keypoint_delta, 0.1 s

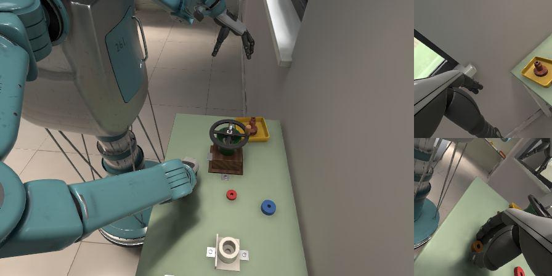R -44 571 338, 0 100 0, 29 0 96, 28, tips 15 25 124, 24 68 125, 6 68 125. L 92 403 750, 0 100 0, -100 0 7, 96, tips 15 12 123, 21 -106 124, 4 -106 125. Base. Camera 1387, 2 74 67, 100 -2 0

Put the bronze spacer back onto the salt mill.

R500503500505501517495501484t500507500i500493500m501494500 L500500500
